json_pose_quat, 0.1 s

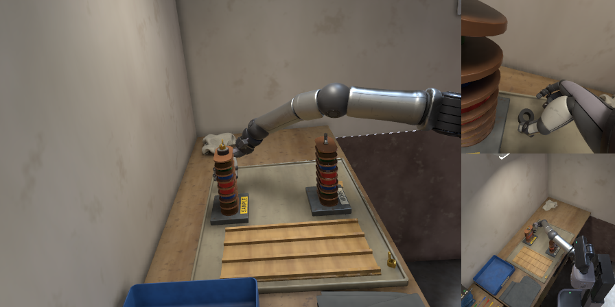R 492 -638 62, 35 21 -91, 52 -85 0, 39, tips 12 4 105, 12 74 106, 5 37 62, -8 34 55. Base. Camera 935 432 622, -38 -85 -38, -89 45 -11
{"arm": {"position": [0.492, -0.638, 0.062], "rotation": [0.055, -0.941, -0.267, -0.202], "gripper": 0.039, "thumb": [0.012, 0.004, 0.105], "index": [0.012, 0.074, 0.106], "middle": [0.005, 0.037, 0.062], "ring": [-0.008, 0.034, 0.055]}, "base": [0.000, 0.000, 0.000]}

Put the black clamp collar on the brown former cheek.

{"arm": {"position": [0.492, -0.638, 0.036], "gripper": 0.029, "thumb": [0.012, 0.010, 0.105], "index": [0.012, 0.070, 0.106]}}
